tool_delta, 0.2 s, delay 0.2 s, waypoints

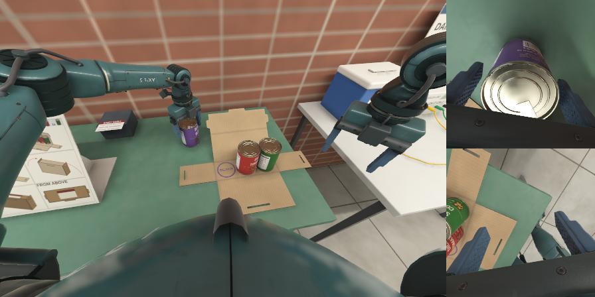R 301 286 233, 2 100 -1, 75 -2 -66, 87. L -139 411 479, -1 100 0, 65 0 76, 96. Base. Head 2 48. Camera 1286, 0 74 67, 100 0 0

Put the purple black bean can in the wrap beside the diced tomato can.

R500500500500500501500 L500500500500499499464 B500500500 E499500
